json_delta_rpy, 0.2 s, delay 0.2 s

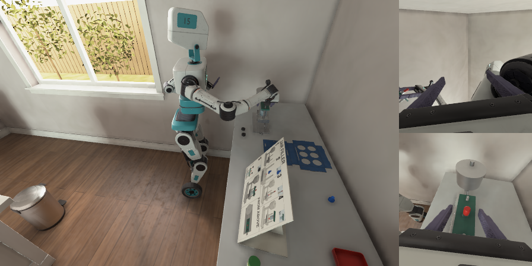R 560 -99 191, 10 70 -71, 99 -14 0, 80. L 179 189 328, 44 -46 77, -79 22 58, 128. Base. Camera 233 -1278 823, -10 79 -60, 99 8 -6

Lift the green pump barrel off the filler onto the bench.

{"right": {"position": {"x": 0.0, "y": -0.2, "z": -1.2}}}
